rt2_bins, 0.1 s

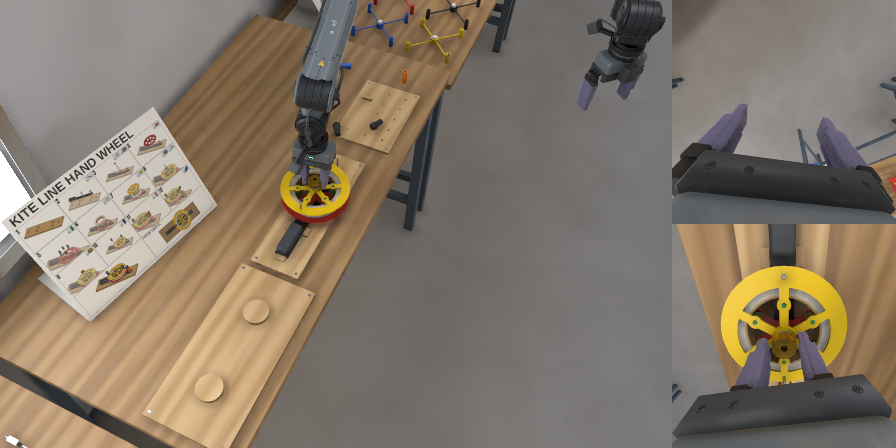R 291 -649 898, 0 0 -100, -58 -81 0, 39. L 463 -18 1118, 0 0 -100, 0 100 0, 94. Base. Camera 1260 -938 2097, -55 20 -81, 34 94 0

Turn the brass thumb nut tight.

0 128 128 128 128 128 128 150 128 128 128 128 128 128 0 128 128 128
